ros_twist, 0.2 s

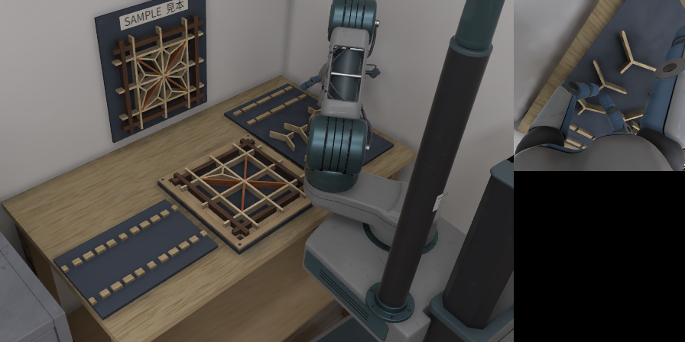R 522 -247 854, 0 0 -100, -3 100 0, 8, tips 0 -14 158, 129 0 133, 0 13 157, -126 0 136. Base. Camera -408 785 1759, 59 -49 -64, -60 -80 5

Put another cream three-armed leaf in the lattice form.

twist: {linear: {x: -0.007, y: 0.003, z: -0.021}, angular: {x: 0.00, y: 0.00, z: 0.00}}
gripper: {position: 0.008}
thumb: {thumb_x: 0.000, thumb_y: 0.000, thumb_z: 0.000}
index: {index_x: 0.000, index_y: 0.000, index_z: 0.000}
middle: {middle_x: 0.000, middle_y: 0.000, middle_z: 0.000}
ring: {ring_x: 0.000, ring_y: 0.000, ring_z: 0.000}
cmd_vel: {linear: {x: 0.000, y: 0.000}, angular: {z: 0.00}}
